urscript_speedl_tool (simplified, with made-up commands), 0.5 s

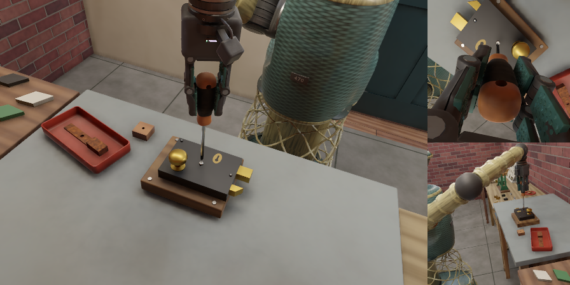R 11 313 421, 0 100 0, -100 0 -8, 30. Camera 540, 6 70 71, 100 -8 0

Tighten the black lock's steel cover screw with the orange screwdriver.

speedl(in_tool([-0.001, 0.000, 0.025, -0.01, 0.00, 0.69]), a=5)
rq_move(255)
